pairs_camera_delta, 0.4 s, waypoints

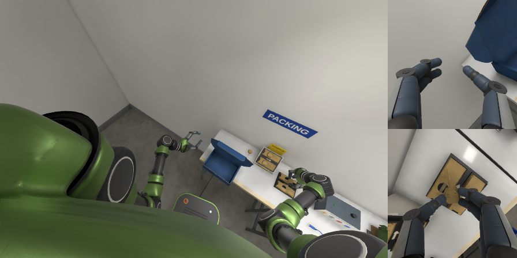R 636 338 842, 12 57 81, 5 82 -58, 21, tips 0 -20 145, 12 18 147, -12 18 147. L 33 58 868, 82 -39 42, 30 92 25, 40, tips 0 29 146, 12 -28 146, -12 -28 146. Base. Camera 964, 0 -54 -84

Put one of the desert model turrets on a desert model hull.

R: position x=-8 y=-21 z=+28 rotation rx=+2.8 ry=+21.0 rz=+30.6 grip=-15 thumb thumb_x=+0 thumb_y=+6 thumb_z=-2 index index_x=+0 index_y=-6 index_z=-2 middle middle_x=+0 middle_y=-4 middle_z=-1 | L: position x=+0 y=+0 z=+0 rotation rx=-0.1 ry=+0.0 rz=+0.0 grip=+1 thumb thumb_x=+0 thumb_y=+0 thumb_z=+0 index index_x=+0 index_y=+0 index_z=+0 middle middle_x=+0 middle_y=+0 middle_z=+0 | base forward=+0 left=+0 turn_left=+0.0
